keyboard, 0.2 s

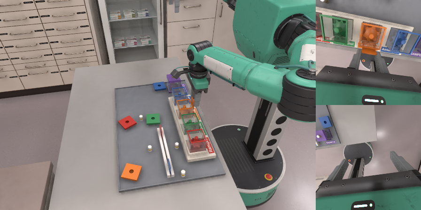R 65 399 1199, 0 100 0, -19 0 98, 110. L 126 607 723, -2 100 0, -16 0 99, 35. Base. Camera 716, -2 66 75, 100 3 0

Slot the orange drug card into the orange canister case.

L> a1 f5 x6
